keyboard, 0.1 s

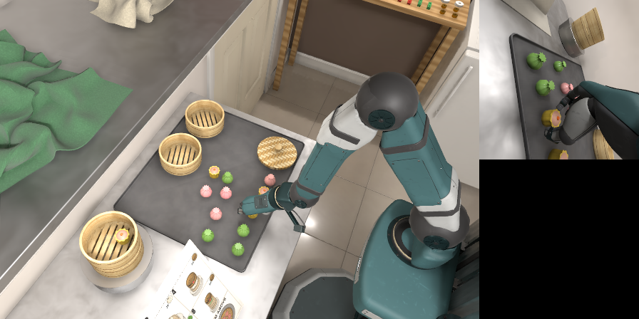R 105 982 525, 1 93 37, -100 4 -7, 25, tips 15 19 124, 15 75 125, 6 43 74. Base. Camera 1016, 5 81 59, 100 -7 0

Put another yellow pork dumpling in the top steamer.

> w1 x1 thumb 0 2 0 index 0 -2 0
